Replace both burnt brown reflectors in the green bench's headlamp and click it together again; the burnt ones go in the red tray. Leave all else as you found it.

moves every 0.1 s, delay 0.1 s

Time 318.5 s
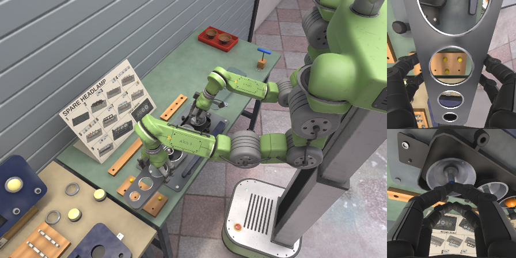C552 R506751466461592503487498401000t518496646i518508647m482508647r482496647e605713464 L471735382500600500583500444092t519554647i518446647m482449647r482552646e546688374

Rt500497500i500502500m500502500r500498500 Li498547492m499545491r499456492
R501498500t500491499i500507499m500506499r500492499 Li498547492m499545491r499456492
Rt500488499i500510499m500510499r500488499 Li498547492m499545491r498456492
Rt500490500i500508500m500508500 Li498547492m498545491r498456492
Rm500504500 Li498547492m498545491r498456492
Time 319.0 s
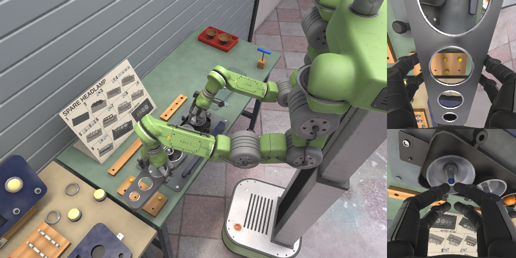C552 R506750466461592503487498401009t518488646i518513646m482513646r482489647e605713464 L470735382500600500583500444092t519554647i518447647m482449647r482552646e546688374

R501497500 Li498547492m498545491r498456492
R501489500 Li498547492m498545491r498456492
R501482500 Li498547492m498545491r498456492
R501479500 Li498547492m498545491r498456492
R501482500 Li498547492m498545491r498456492
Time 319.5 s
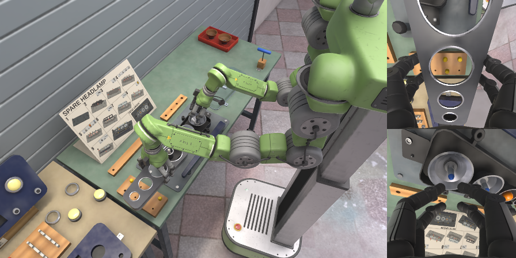C552 R506746466461592503487498401018t518483646i518518647m482517646r482482646e604712464 L470735383500600500583500444092t519554647i518447647m482449647r482552646e546688374

R501490500 Li498547492m498545491r498456492
Li498547492m498545491r498456492
Li498547492m498545491r498456492
Li498547492m498545491r498456492
R501499503t500495500i500504500m500505500r500496500 Li498547492m498545491r498456492
R503499509500498499500t500489500i500510500m500510500r500490500 Li498547492m498545491r498456492
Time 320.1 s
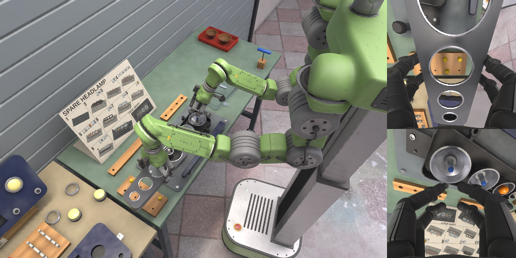C552 R506741466461592503487498401019t518483646i518518647m482517646r482482646e602711464 L470735383500600500583500444092t519554647i518447647m482449647r482552646e546688374

R507500519501495498500t500485500i500515499m500515500r500485500 Li498547492m498545491r498456492
R510501531502492497500t500483500i500518500m500518500r500482500 Li498547492m498545491r498456492
R512502540502489496500t500483500i500519500m500519500r500482500 Li498547492m498545491r498456492
R512502543502486495500t500482500i500519500m500519500r500481500 Li498547492m498545491r498456492
R513502542503484495500t500482500i500519500m500519500r500481500 Li498547492m498545491r498456492
